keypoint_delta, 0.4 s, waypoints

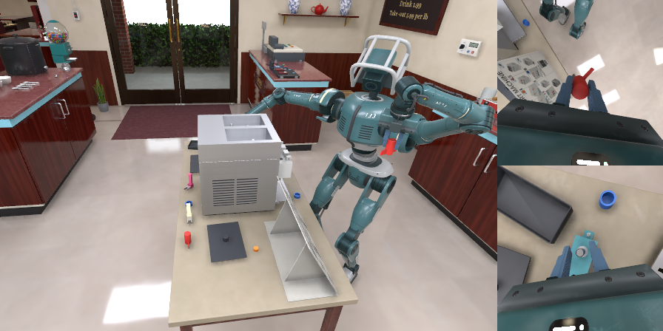R -97 879 1751, -30 87 39, 79 -1 62, 34. L 509 432 883, 12 98 18, 83 0 -55, 27. Base. Camera 944, 2 52 86, 100 -3 0

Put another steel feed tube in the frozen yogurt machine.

R500500500526500521473500479 L500500500478500515522500485 B500500500
